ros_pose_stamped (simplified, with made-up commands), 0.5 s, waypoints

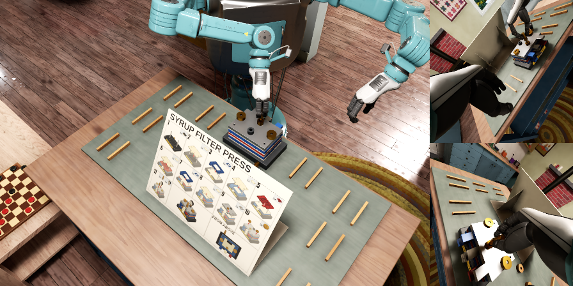R 533 -53 164, 5 2 -100, 97 -23 4, 6, tips 15 37 124, 24 57 126, 6 58 126. L 620 219 210, 0 0 -100, -41 91 0, 34, tips 15 -22 124, 21 -71 125, 4 -71 125. Base. Camera 1297 -248 1012, -61 3 -79, 10 99 -3
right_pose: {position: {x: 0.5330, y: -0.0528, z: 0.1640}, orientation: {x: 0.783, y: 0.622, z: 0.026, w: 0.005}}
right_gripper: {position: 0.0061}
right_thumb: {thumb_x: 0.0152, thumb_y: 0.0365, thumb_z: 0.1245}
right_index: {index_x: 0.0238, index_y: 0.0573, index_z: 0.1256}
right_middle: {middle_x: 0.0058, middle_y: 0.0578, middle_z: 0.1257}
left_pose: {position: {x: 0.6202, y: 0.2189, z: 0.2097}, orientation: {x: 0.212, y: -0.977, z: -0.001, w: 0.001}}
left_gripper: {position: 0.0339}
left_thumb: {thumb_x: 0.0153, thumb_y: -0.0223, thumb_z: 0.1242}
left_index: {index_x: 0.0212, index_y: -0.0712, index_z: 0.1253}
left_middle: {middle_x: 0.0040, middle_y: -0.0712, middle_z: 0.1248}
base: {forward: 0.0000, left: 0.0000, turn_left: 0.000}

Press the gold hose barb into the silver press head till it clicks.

right_pose: {position: {x: 0.5331, y: -0.0531, z: 0.1599}, orientation: {x: 0.783, y: 0.622, z: 0.027, w: 0.005}}
right_gripper: {position: 0.0000}
right_thumb: {thumb_x: 0.0163, thumb_y: 0.0482, thumb_z: 0.1203}
right_index: {index_x: 0.0227, index_y: 0.0522, index_z: 0.1236}
right_middle: {middle_x: 0.0056, middle_y: 0.0521, middle_z: 0.1226}
left_pose: {position: {x: 0.6202, y: 0.2189, z: 0.2096}, orientation: {x: 0.212, y: -0.977, z: -0.001, w: 0.001}}
left_gripper: {position: 0.0340}
left_thumb: {thumb_x: 0.0154, thumb_y: -0.0220, thumb_z: 0.1242}
left_index: {index_x: 0.0212, index_y: -0.0713, index_z: 0.1252}
left_middle: {middle_x: 0.0041, middle_y: -0.0707, middle_z: 0.1247}
